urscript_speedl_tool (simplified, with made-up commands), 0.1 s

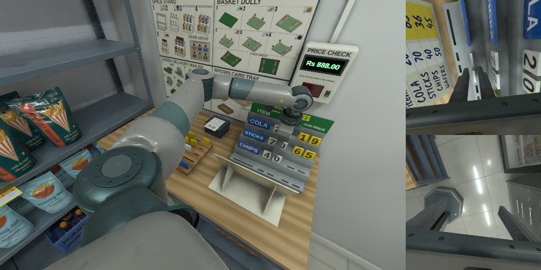R 549 289 -197, 0 100 0, 54 0 -84, 128. L 318 512 480, 0 100 0, 55 0 84, 21. Base. Head 57 41. Camera 639, 0 65 76, 100 0 0

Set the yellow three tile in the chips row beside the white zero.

right: speedl(in_tool([0.000, 0.000, 0.000, 0.00, 0.00, 0.00]), a=5)
right: rq_move(0)
left: speedl(in_tool([0.243, 0.004, -0.005, 0.00, 0.00, 0.00]), a=5)
left: rq_move(213)
set_base([0.000, 0.000, 0.00])
set_head([0.00, 0.00])
